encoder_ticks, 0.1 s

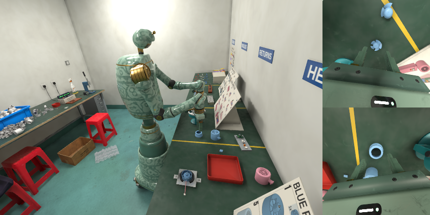R joints 13 -7 7 106 55 -153 55, 393 -249 77, -1 0 -100, 0 100 0, 61. L joints 41 9 -43 74 72 -120 5, 486 106 61, -1 0 -100, 96 28 -1, 50. Torso joints 414. Base. Camera 194 -1126 669, -5 91 -42, 99 0 -13
2199,1967,2132,3255,2679,305,2669,61,2517,2152,1554,2888,2869,681,2103,50,414,0,0,2048

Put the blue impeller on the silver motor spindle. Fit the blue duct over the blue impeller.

2192,1979,2122,3249,2675,330,2664,61,2513,2152,1551,2885,2858,694,2098,50,414,0,0,2048
